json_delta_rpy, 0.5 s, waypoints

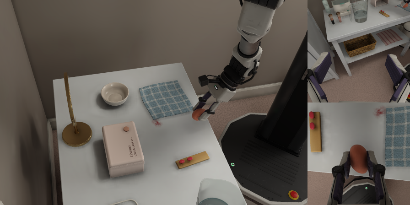R 448 -301 78, 41 -32 -85, -61 -79 0, 30. L 509 357 232, 43 -83 -35, -90 -41 -13, 96. Camera 1156 -113 912, -59 -30 -75, -51 86 5

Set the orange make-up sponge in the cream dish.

{"right": {"position": {"x": 15.6, "y": -112.5, "z": 13.2}, "rotation": {"roll": -0.7, "pitch": -1.2, "yaw": -7.9}, "grip": 0.30}, "left": {"position": {"x": 0.9, "y": -1.4, "z": 0.2}, "rotation": {"roll": 0.2, "pitch": 0.0, "yaw": 0.0}}}
